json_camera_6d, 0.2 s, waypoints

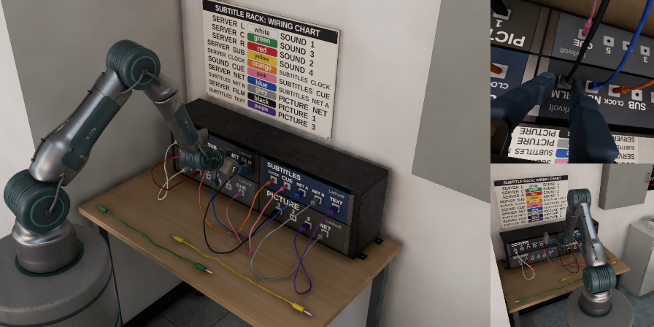R -19 7 1892, 50 11 86, -76 -42 50, 30. Base. Camera 1170, -1 -85 -52
{"arm": {"position": [-0.019, 0.007, 1.892], "rotation": [-0.415, 0.902, 0.124, -0.760, -0.418, 0.498], "gripper": 0.030}, "base": [0.000, 0.000, 0.000]}

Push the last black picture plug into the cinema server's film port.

{"arm": {"position": [-0.021, 0.007, 1.891], "rotation": [-0.414, 0.901, 0.131, -0.761, -0.421, 0.494], "gripper": 0.031}, "base": [0.000, -0.001, 0.000]}
